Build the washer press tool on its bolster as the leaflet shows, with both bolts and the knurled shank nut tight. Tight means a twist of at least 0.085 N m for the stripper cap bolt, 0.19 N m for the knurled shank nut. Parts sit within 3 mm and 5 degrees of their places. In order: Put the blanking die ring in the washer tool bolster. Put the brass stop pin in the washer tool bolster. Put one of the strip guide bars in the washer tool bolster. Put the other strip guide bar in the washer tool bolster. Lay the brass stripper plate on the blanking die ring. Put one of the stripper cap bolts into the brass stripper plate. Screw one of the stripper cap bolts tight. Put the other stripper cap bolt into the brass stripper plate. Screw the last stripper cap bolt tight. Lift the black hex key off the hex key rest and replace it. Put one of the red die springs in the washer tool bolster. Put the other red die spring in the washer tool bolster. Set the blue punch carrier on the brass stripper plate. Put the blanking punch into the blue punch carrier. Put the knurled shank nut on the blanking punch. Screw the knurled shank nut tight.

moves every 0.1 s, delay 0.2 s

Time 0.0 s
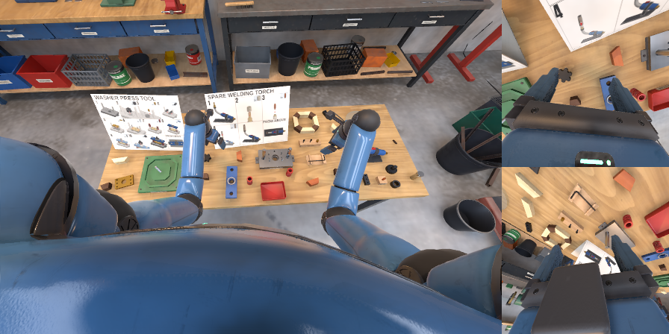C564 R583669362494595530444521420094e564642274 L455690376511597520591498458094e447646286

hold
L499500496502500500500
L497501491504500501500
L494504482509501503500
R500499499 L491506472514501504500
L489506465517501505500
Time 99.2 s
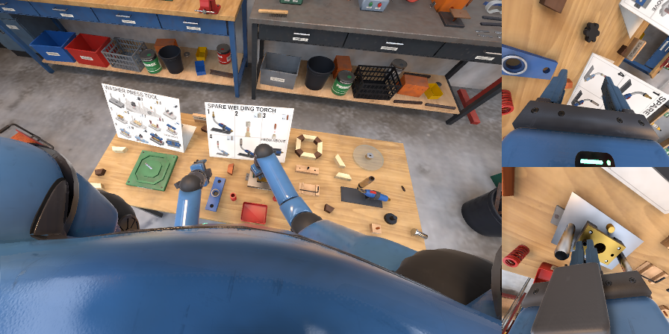C564 R511716343500600500590500544008e540644270 L445698346499577564481437575065e447646229

R497500502500548501500
R498500502501530501500
R500500501501510500500
hold
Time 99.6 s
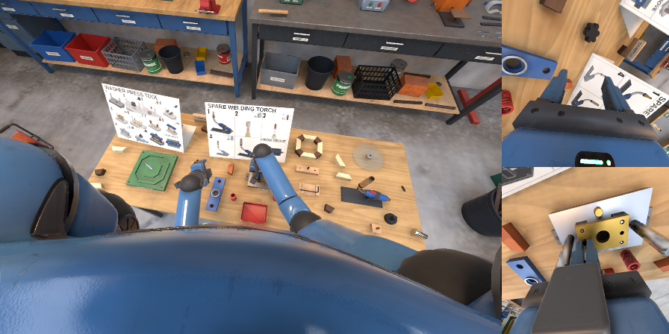C564 R509716343500600500594500465008e540643271 L445698346499577564481437575065e447646229

hold
R501500501500499500515
R501500501500498500506
hold
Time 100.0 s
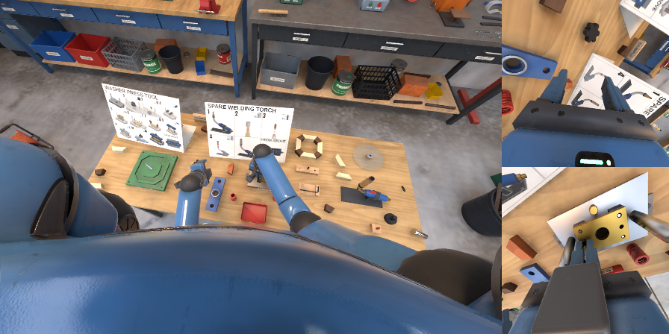C564 R509716343500600500592500461008e540643271 L445698346499577564481437575065e447646229

R501501500500495500500
R499501501500475500500
R501500500500454499500
R503500500500445499500
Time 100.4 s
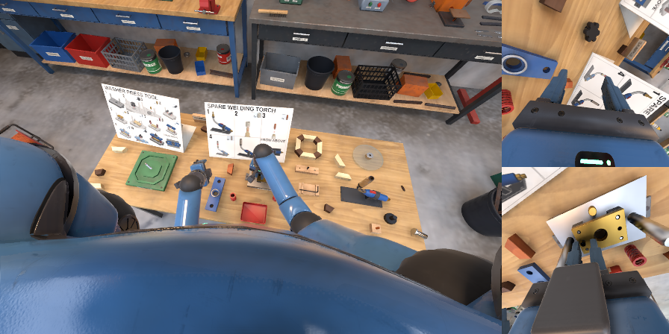C564 R509716343500600500594501465014e540644271 L445698346499577564481437575065e447646229

R504500500500443500500
R503500501500442500500
R503500502500442500500
R503500503500442500500
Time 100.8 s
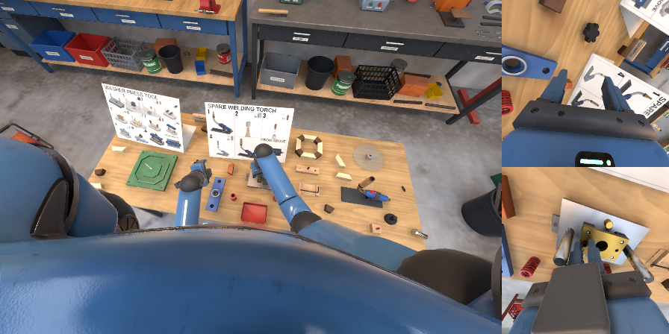C564 R511716343500600500591500541014e541644270 L445698346499577564481437575065e448646229

R502500503500442500500
R500499504500442500500
R500499504500442500500
R499500503501442500500
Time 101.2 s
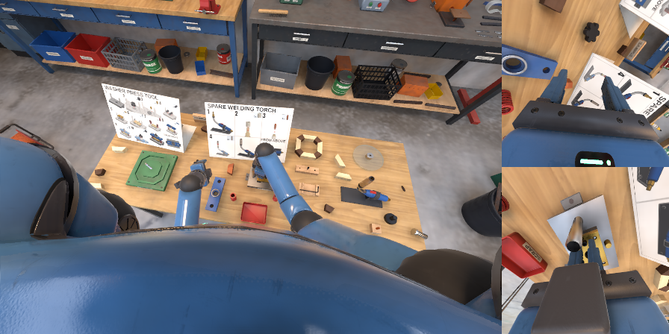C564 R512716344500600500525500597014e540643271 L445698346499577564481437575065e447646229

R498500503501442500500
R498499503500442499500
R498499502500442499500
R497500501500442500500
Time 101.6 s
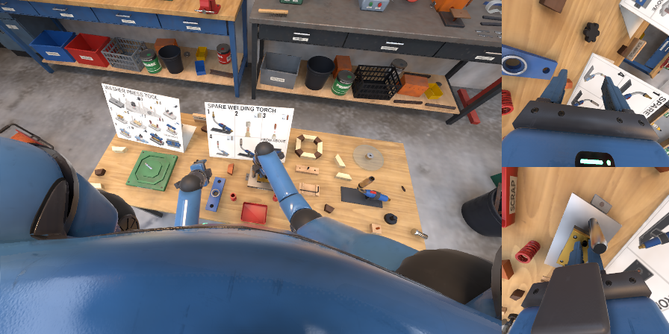C564 R511716346500600500432500573014e540642273 L445698346499577564481437575065e447646229

R496500501500446500500
R498500500500467500500
R499500500500489500500
R500499500
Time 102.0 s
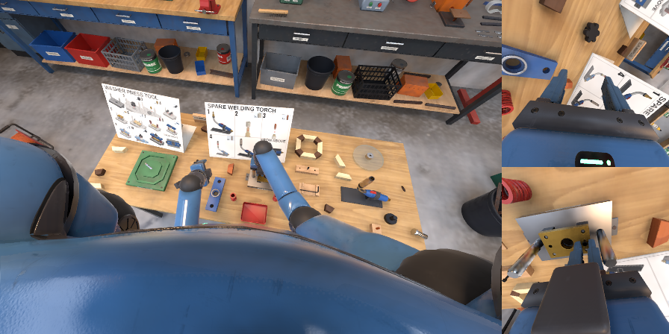C564 R510716347500600500400500506014e539642274 L445698346499577564481437575065e447646229

R500499500
R500500500500500500486
R500500500
R500499500500501500500
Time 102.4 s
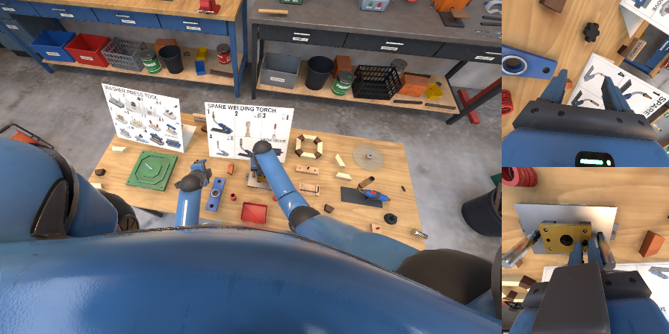C564 R510716347500600500400500496014e539642274 L445698346499577564481437575065e447646229

hold
R501499500500505500500
R502499499500525500500
R503499499500546500500
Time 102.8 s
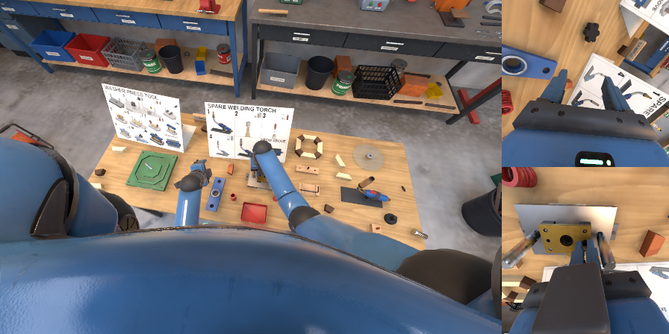C564 R510716347500600500400500497009e539642274 L445698346499577564481437575065e447646229

R504499498500555500500
R503499498500557500500
R503499497500558500500
R502499497500558500500
